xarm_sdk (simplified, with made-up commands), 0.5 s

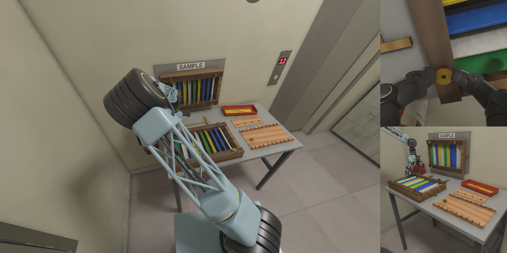R 717 187 84, 0 0 -100, -99 17 0, 18, tips 0 -22 175, 30 95 176, 0 20 177, -30 95 176. Base. Camera 21 192 796, 71 -10 -70, -15 -99 0
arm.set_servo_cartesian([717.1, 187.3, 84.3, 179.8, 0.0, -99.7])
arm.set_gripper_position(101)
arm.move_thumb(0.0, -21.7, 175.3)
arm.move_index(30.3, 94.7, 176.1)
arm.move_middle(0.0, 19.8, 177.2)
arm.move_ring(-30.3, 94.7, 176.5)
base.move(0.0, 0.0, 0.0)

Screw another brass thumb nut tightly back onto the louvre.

arm.set_servo_cartesian([717.3, 187.5, 86.7, 180.0, 0.0, -100.1])
arm.set_gripper_position(115)
arm.move_thumb(0.0, -22.8, 175.4)
arm.move_index(30.3, 94.3, 176.2)
arm.move_middle(0.0, 21.0, 177.4)
arm.move_ring(-30.3, 94.6, 176.6)
base.move(-0.1, 0.0, 0.0)
